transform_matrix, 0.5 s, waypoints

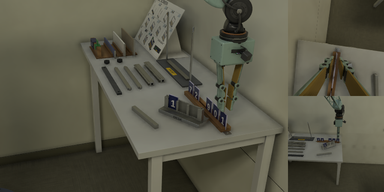R 989 -394 903, 0 0 -100, -100 0 0, 20. Camera 360 -1390 1485, 28 86 -44, 95 -31 0
matrix: 0.001 -1.000 0.001 0.989 -1.000 -0.001 0.002 -0.394 -0.002 -0.001 -1.000 0.903; gripper: 0.020

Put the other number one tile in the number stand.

matrix: 0.001 -1.000 0.002 0.988 -1.000 -0.001 0.001 -0.393 -0.001 -0.002 -1.000 0.879
